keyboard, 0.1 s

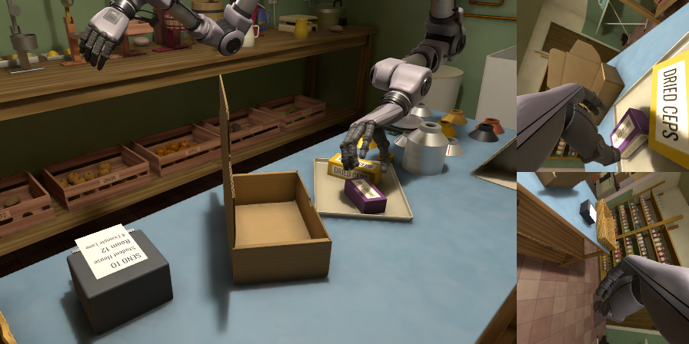R -411 231 1050, -52 85 -6, 4 -4 -100, 9, tips 15 35 124, 21 59 126, 5 59 126, -12 60 122, -31 61 110. L 234 385 767, -4 83 -56, 95 20 23, 69, tips 15 -5 125, 24 -89 126, 5 -89 125, -15 -90 122, -37 -89 109. Base. Camera 471, 0 46 89, 100 0 0

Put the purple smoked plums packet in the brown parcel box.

R> d1 w1 L> f2
